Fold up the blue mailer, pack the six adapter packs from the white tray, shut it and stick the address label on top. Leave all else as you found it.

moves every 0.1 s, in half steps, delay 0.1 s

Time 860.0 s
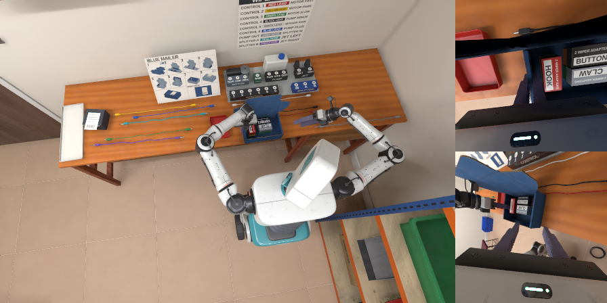C571 R602812402441580508580558515064e692770345 L525847403499600500599501514009e473765351

R519464523516432458500
R518464521514422465500 L499504498
R517462520514420465500
R518460521514420465500
R517458527514418465500e428448538
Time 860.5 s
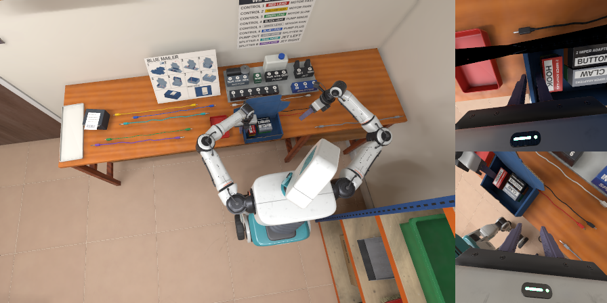C571 R608802408475597494565521573050e673759363 L525848403499600499599501514025e474766352

R515458531514418468500e434426521
R507456540514420468500e429416512
R498456551515422467500e422420508
R480466561513438473500e414442511
R465478568509458481500
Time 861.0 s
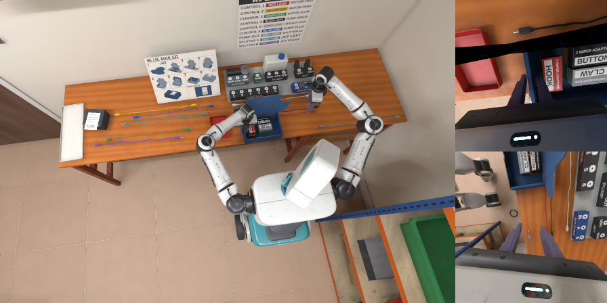C571 R611791418507600500506500600050e657743366 L525847403499600499599502514025e474765352

R463490557505478489500
R466500542
R479504523
R491504509501500502500
hold
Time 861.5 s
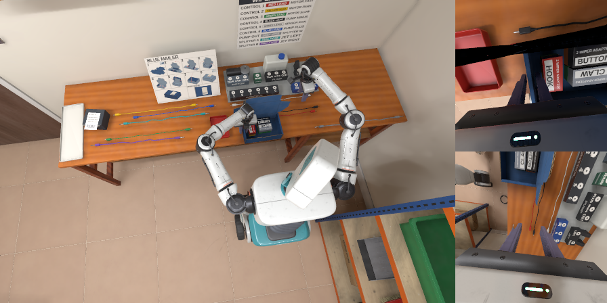C571 R602788431516599505486497599050e637740370 L525848403499600499599501514025e474766352

hold
hold
hold
L500470500
L499438498500496500500e499462496
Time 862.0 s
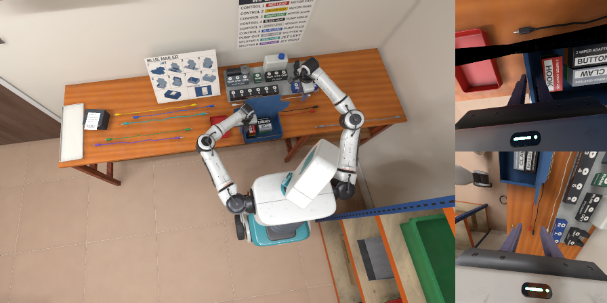C571 R602788431515599505486497599050e637740370 L525847403499600499599502514025e474766352

L497412500501480502500
L492398499502458503500
L480398497505438504500
L469408495508424507525
L458422494508418507500
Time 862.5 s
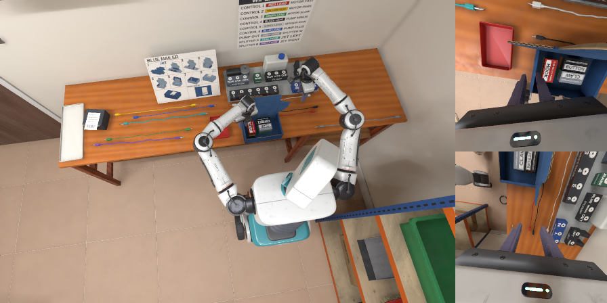C571 R602788431515599505486497599050e637740370 L522822403496600502587503549025e472753348

L451432494508416507500
L445438496506416505500e488458474
L441438501506418505500
L443434514508418507500
L445432530508422507500
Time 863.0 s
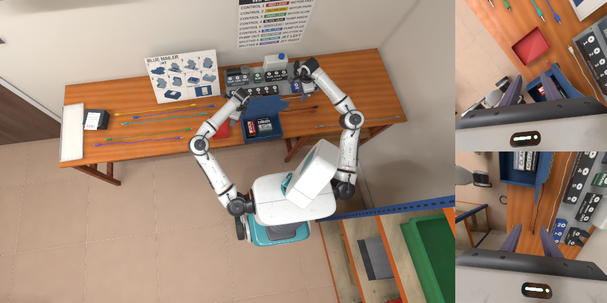C571 R602788431515599505486497599050e637740370 L506801403487599503518500598050e469740341

L459438545506442505500
L472450553504462505500
L482464550502482503500
L490476540501496502500
L495488521
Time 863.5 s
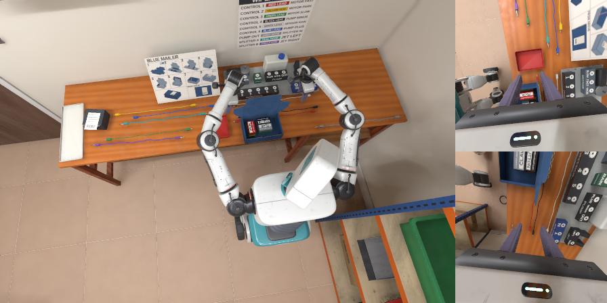C571 R602788431515599505486497599050e637740370 L498788415484599501486497599050e481737347

hold
L498500501
hold
R500498500 L500498500
R500490500e502488499 L500490500e499486498
R500476500e503474500 L500478500e499474498
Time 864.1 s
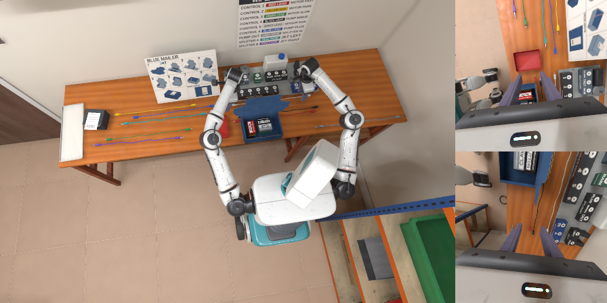C571 R602788431515599505486497599050e637740370 L498788416484599501486497599050e482737347

R500470500e503468500 L500470500e500468500
R500478500e503476500 L500478500e502478499
R500492500
hold
hold
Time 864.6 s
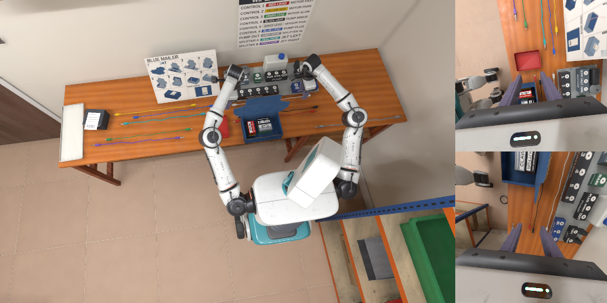C571 R602783431515599505486497599050e638734370 L498783416484599501486496599050e482731347

hold
R471486494506500508500 L522530506501500484500
R441474491512500516500 L542564514502502469500
R423466490517500523500 L547578517502502462500
R416464490520500527500 L546572516501502464500
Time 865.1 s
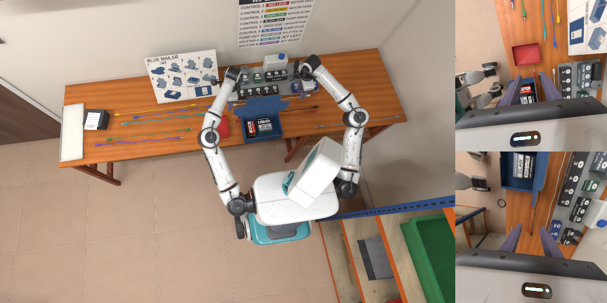C571 R596780430509599510486491599050e638733369 L503789418495600502487498599050e479735347

R414466491521502532500 L533560511502502479500
R413472489522502533500 L516550505
R410486489522500533500 L506544501
R410500489520500530500 L503542500
R412514485514500522500 L503526500
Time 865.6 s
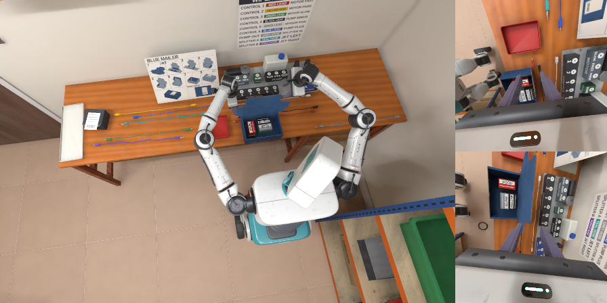C571 R572772427482594530493468595050e644731368 L510806420512599503487499599050e474745349

R417524484509500516500 L501510502500500500460
R425534486 L500500500500500500460
R436542487e463504507 L500498500500500500460
R460546492e478508507 L500498500500500500460
R482540496 L500500500500500500478
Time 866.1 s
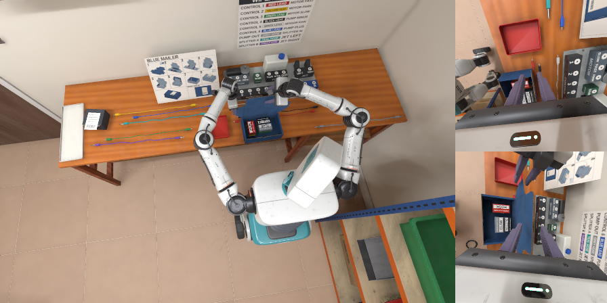C571 R550781423471588537498461592050e637734370 L510809420512599503487499599012e473746349

R496526498
L500500500
R500500500
hold
hold
R503500478
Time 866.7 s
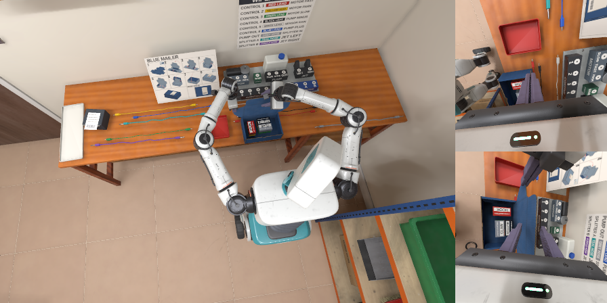C571 R549785423471588537498461592050e637736371 L511809420512599503487499599002e473746349

R507502455498498501500
R509504451496498501500
R507510455492498499500
R505524459490498497500
R506536464490498497500
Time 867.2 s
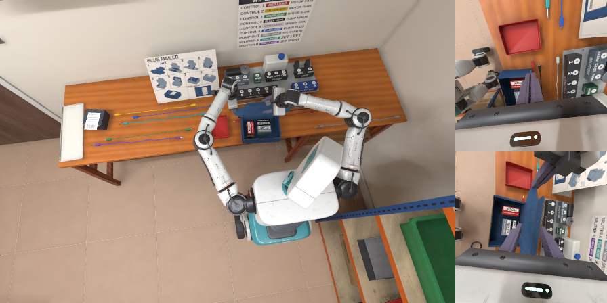C571 R550786413470589534497463593051e642735370 L511809420512599503488498599002e473746349

R506546471490498497500
R506552478490498497500
R504552485489498498500
R502550489488498497500
R502540496490498497500
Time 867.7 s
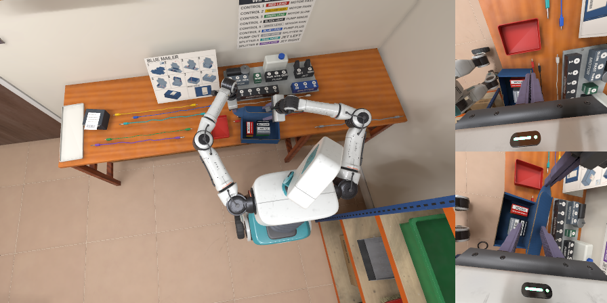C571 R551797407471592527495470595051e644740371 L511809420512599504488498599002e473746349

R502522499493498498500
R510486500
R520454503
R534434512496500498500
R547430523495500496500
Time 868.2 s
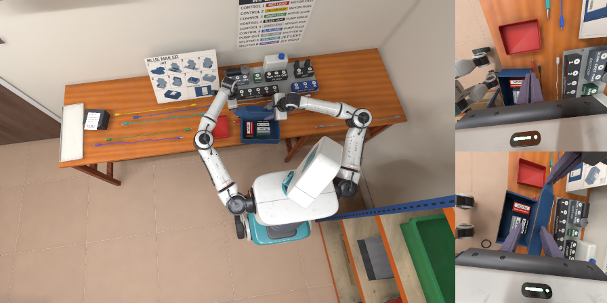C571 R555790408472593524493473596050e646738370 L510809420512599503488499599002e473746349

R557448537491500494500
R568470549486500491500
R574486557483498487500
R577492558483498487500
R576498556483498487500
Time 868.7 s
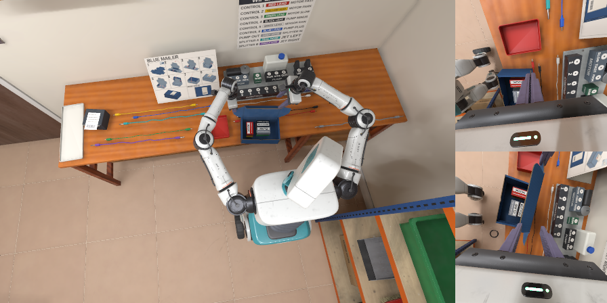C571 R572782419478597513490485598050e646737370 L510809420512599503488499599002e473746349

R572506551485498489500
R562530541487498489500
R553554528490500490500
R540566518e512522506
R528564507499500496500
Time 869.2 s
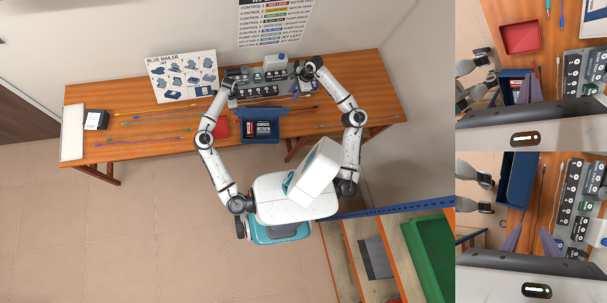C571 R590792430487599499488499599050e642742372 L510809420512599503488499599002e473746349

R514538502
R503512500
hold
R500500500
R500502497501502502500
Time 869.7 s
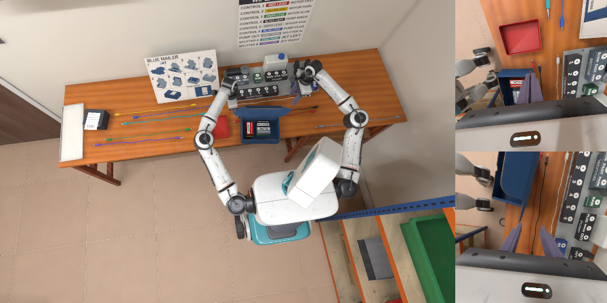C571 R591797431488599499488499599050e644744373 L510809420512599503488499599002e473746349

R500506480501512502500
R502508462500522500500
R501510454500528500500
R500514456500526500500
R497526472500516500500
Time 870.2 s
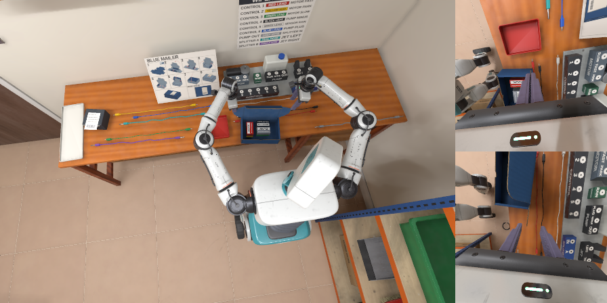C571 R592799423488599503505498600050e652744370 L510809420512599502488499599002e473747349

R496538491
R496546501498500501500
R497542502
R497526500
hold
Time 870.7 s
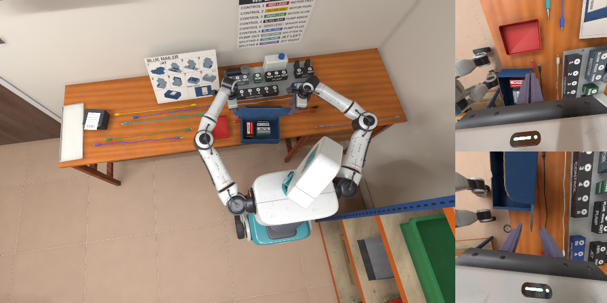C571 R590809421488599503510498600050e656747370 L510809420512599502488499599002e473747349

R500500500
R500498500500500500460
R500498500500500500460
R500500500500500500460
hold
R500500500500500500460
R500500500500500500480
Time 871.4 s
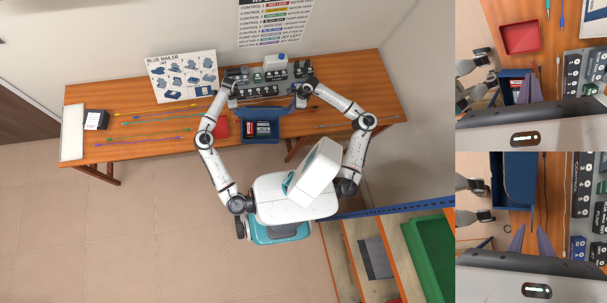C571 R590809421488599503510498600011e656748370 L510809420512599503488499599002e473747349

hold
hold
hold
hold
R498500494501522502500 L504500485500472500500
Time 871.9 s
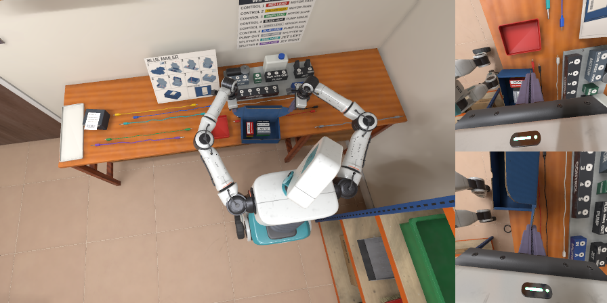C571 R590809421488599503509499600002e656748370 L510809420512599503488499599002e473747349

R495500486501546502500 L507500472502444499500
R490502480504560502500 L514502465506430498500e458472464
R486502473508566504500 L519502461508424497500
R483504470511570505500 L525504459509422496500
R479506471512570506500e507478490 L529506462512422493500
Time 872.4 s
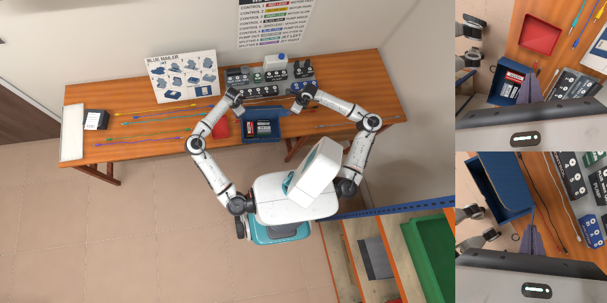C571 R588810415489599513555495584002e659746368 L514809412509599514436494577002e465741342

R476512471517568510500e501476492 L533512464519424491500
R475516469521566515500 L536514464523426491500
R473516473520566517500 L539516469525426487500
R471516481520566520500 L539518476523426483500
R471520484521560522500 L539518482524432482500
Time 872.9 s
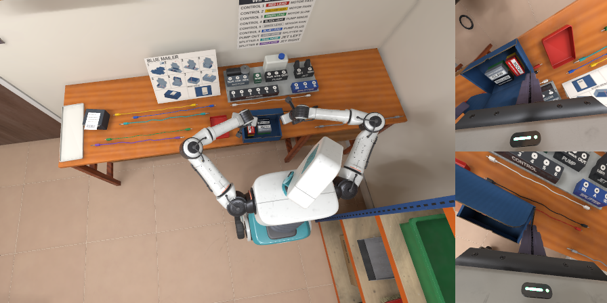C571 R581813408494593537594494533002e659741367 L523813403499593538401493514002e462734336

R476522488522550523500 L535520484527442483500
R489526488529528519500 L525524484532462489500
R502530489533508511500e492510506 L513530483533482498500
R505532486534500505500 L504532482534494502500
R504532485534498505500 L501532484534498505500e530522530
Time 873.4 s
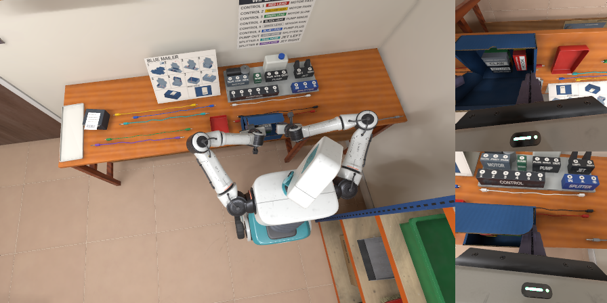C571 R578821404493576565600505505002e652743370 L529821397490576565403506478002e471734342

R503534488532498504500 L499532488532502506500e538528534
R505532489531496502500 L499530488529504509500
R504528492527494500500 L499526491524504509500
R505524494522494496514 L498522494520504510500
R502514496513496498500 L498512497512504506500
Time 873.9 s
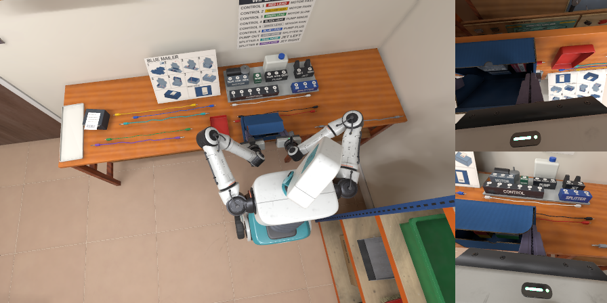C571 R579828402489556582599504510002e645752374 L529828394488556582402504482002e479742350

R500506497
hold
hold
hold
hold
hold
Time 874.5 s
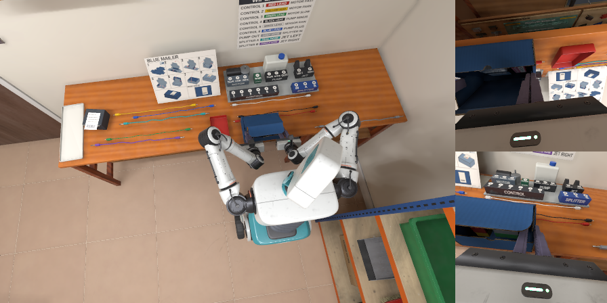C571 R579829401488553584599503512016e643755375 L529829394488553584401503484002e481745352

R500498497
R505486479e494490499
R510474460500502500500e490486500
R536478468500516500500e496498501
R565490494499530498514e512506499
R571488525482514493500
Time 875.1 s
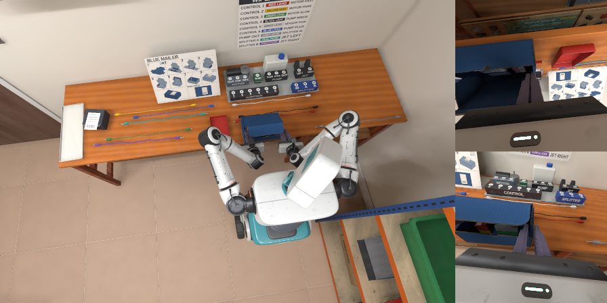C571 R585825395495553585600503504016e644754375 L529829394488553584401503484002e481745352

R559474546463486490540
R542458536455468483538
R524450512455460476500
R508448497457452472512
R493452490462442471500
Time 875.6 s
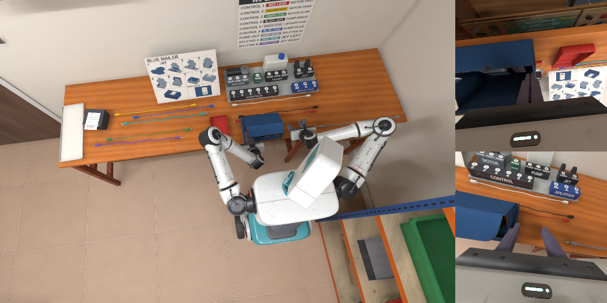C571 R597816402493579561597491524070e674735355 L529829394488553584401503484002e481745352

R479456488467432472500
R454462481470418472500
R431470476471408474500
R413484477470404480500
R403496479469404485500
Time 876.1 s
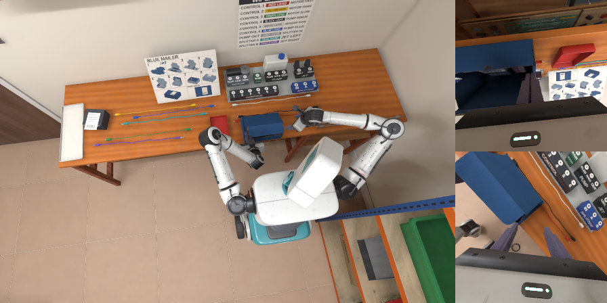C571 R585805398484596524551487585072e664732360 L529829394488553584401503484002e481745352

R401510483469412491500e392526562
R406522487469430495500e386534554
R426530490477454499500e408536537
R449532491487476499500
R475518496496490501500
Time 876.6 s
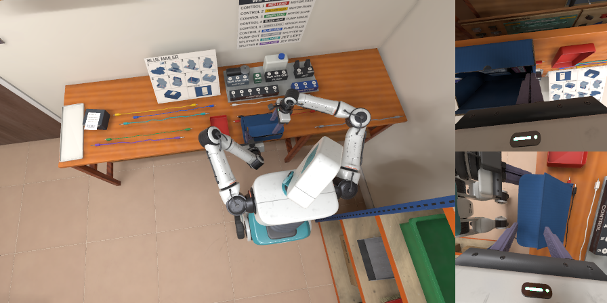C571 R563809394485598488490510599072e641739371 L529829394488553584401503484002e481745352

R493506500
hold
hold
hold
hold
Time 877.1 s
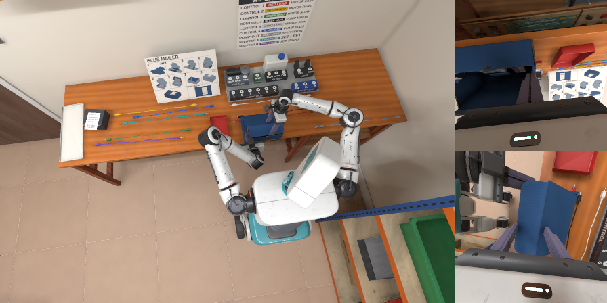C571 R559811393486598486486512598072e638741373 L529829394488553584401503484002e481745352

hold
R501502502
hold
hold
L501500502502500499514
hold
L500500500
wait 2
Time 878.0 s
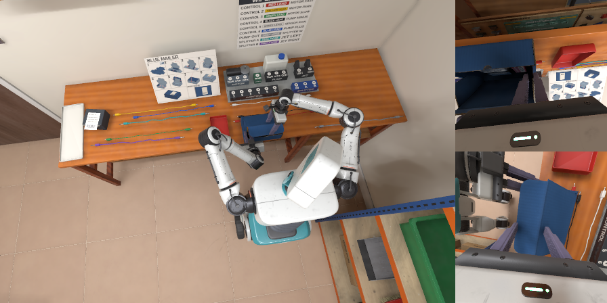C571 R560811394486598486486512598072e638741373 L529829394488553584401504484016e481745352

hold
hold
L501490484
L504476462
L484476457500488503500e507490502
L448488469500472503500e501500502
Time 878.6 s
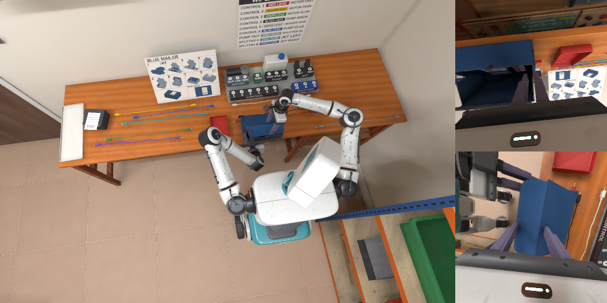C571 R560811394486598486486512598072e638741373 L529826390488553584401504484016e481744352

L436496494490472500500e467488482
L448496521476486495500e430464452
L459492535467498492500e419456433
L466490538464502492500e426460433
L471492556465506486500e437478437
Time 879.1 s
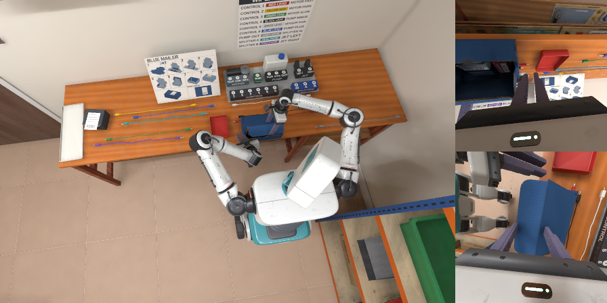C571 R560811394486598486486512598072e638740373 L515824392477568570405500468016e466736340

R502500499 L477494584469510478540e446498450
L482494597470516472540e458510466
L485494595466520468540
L491496589467520465540
L506496582470518465540
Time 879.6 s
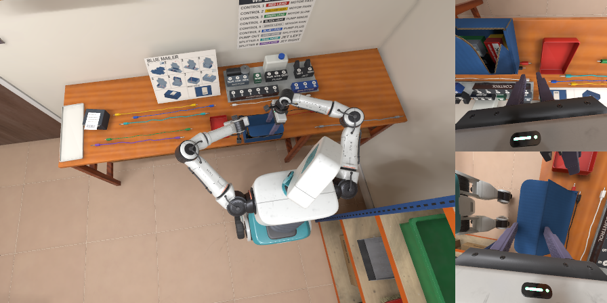C571 R560811394486598486486512598072e638740373 L510822415503589545403514478050e457740334

L532502568469518468540
L564508547470520470522
L592512531472518468500
L611514523474516472500
L615520518479512478500
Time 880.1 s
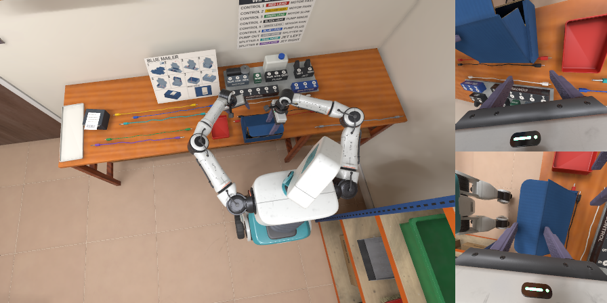C571 R560811394486598486486512598072e638740373 L526823429537592514409538486100e475755352

L598532515489506488500
L571546515
L540558510
L518558504
L506542495
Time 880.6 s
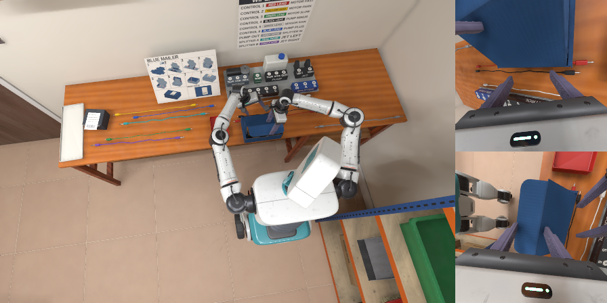C571 R560811394486598486486512598072e638740373 L546835432544590505411544487100e491765358

R500506500 L503528488
R498516501499500498500 L501522484
R499530506504500499500 L501518487
R497540517518500501500 L500510493
R499540526531500505500
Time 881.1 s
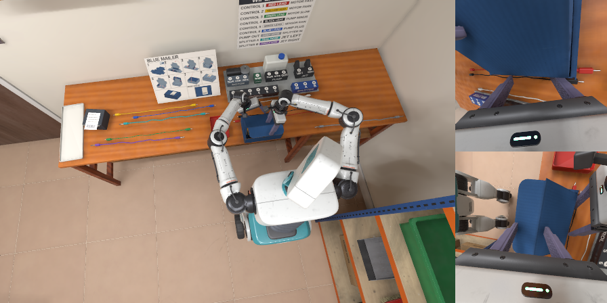C571 R560815395486598489486509599072e638742373 L547842429544590506411544488100e487767357

R497534530536500506500
R495528531534500505500 L502500499
R495522531525500504500
R497520527518500504500
R499522518514500502500
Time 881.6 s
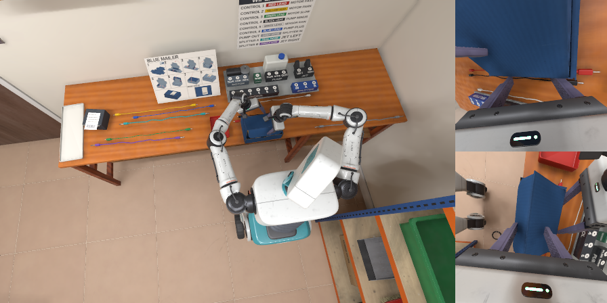C571 R559823402482597516486481597073e641740372 L547842429544590506411544488100e487767357

R500520510510500500500
R499512506506500501500
hold
hold
R500508503
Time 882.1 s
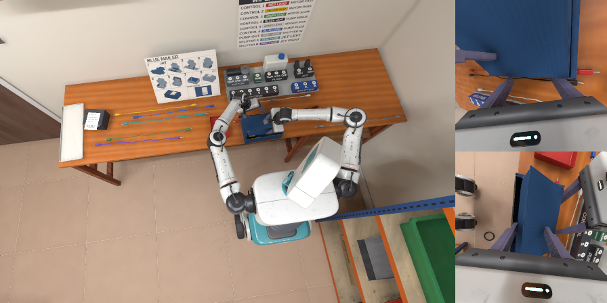C571 R558827403481596521487476596073e641741372 L547842429544590506411544487100e487767357

R500516500
R501518494494500499500
R501518492489500498500
R502516486485500496500
R503514480483500497500
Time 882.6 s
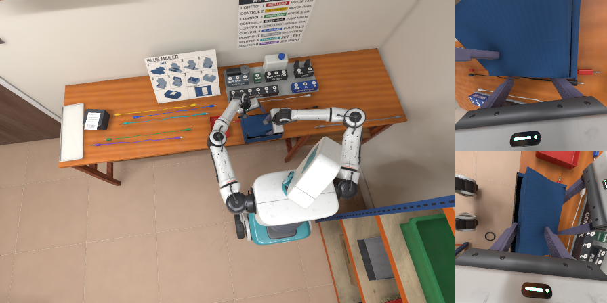C571 R559829402482597518487479597074e641743373 L547842429544590506411544487100e487767357

R503510478479500498500
R504512475476500498500
R503518480475500496500
R503524483474500494500
R502526489478500497500
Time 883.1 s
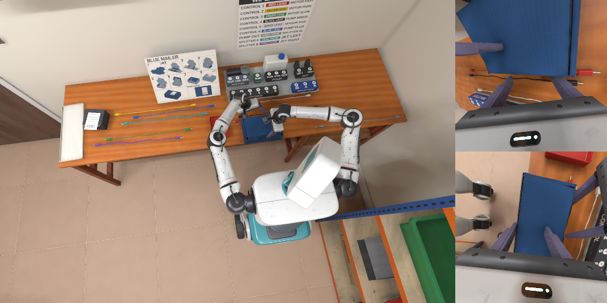C571 R559831398484599502486496599073e639748375 L547842429544590506411544487100e487767357

R501524492483500497500 L500498503
R502516493489500498500 L498488511
R501508494 L497472517501500502500
R501492494497498500500e496488498 L499452513499500508500
R501468494503498500500e502472493 L501432504498500514500
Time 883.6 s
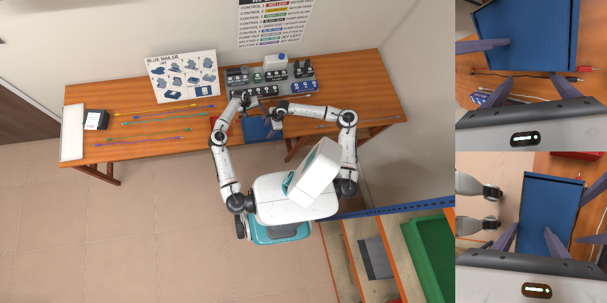C571 R559833397485599494487504599072e638749375 L546838431543590506411543487100e490764358

R499434496514500502500 L500422497497500517500
R500418497521502502500 L499426496497500517500
R502446499514500502500 L499456498498500511500
R500482500
hold
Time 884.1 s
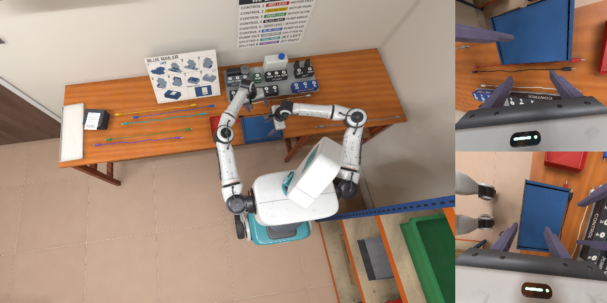C571 R560819396483598505486492599072e641739372 L547821430531595505406531487100e496755359

hold
hold
hold
R501488502519502499462 L489488488498500501460
R503474500540504498500 L476476473500500503460
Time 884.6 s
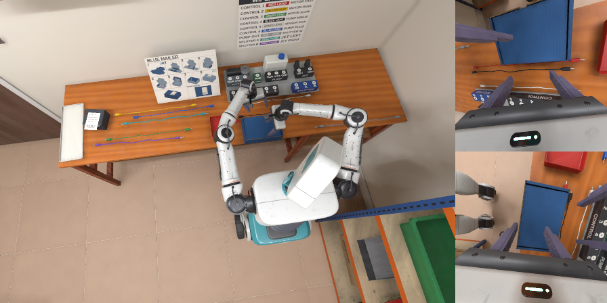C571 R559819397484598506486491599072e642737371 L546822430531595504406531487100e494754358

R503468500553504498500 L460474455500500507460e439456475
R505474504560506498500 L449480443498500514500
R508476504562506497500 L443484440495500521500
R506474501560506498500 L442486438495500524460
R505468494553504498500 L442486438493500525470
